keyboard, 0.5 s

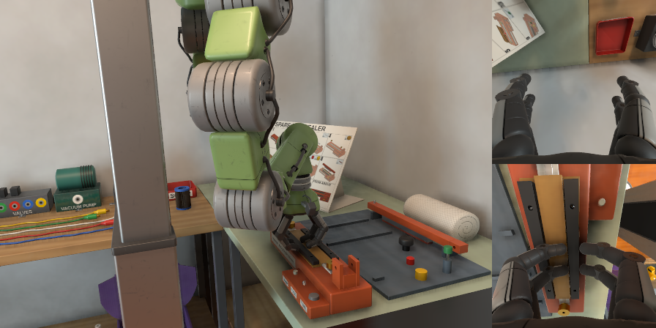R 105 417 925, 0 100 0, -97 0 -25, 17, tips 18 -17 130, 18 16 130, -18 16 131, -18 -16 130. L -147 144 1643, -2 97 26, -99 2 -15, 126, tips 18 74 147, 18 -74 147, -18 -74 147, -18 74 147. Base. Camera 472, -1 22 98, 100 6 0

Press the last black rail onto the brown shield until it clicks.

R> a1 r7 w1 z3 thumb 0 -1 0 middle 0 1 0 ring 0 -2 1
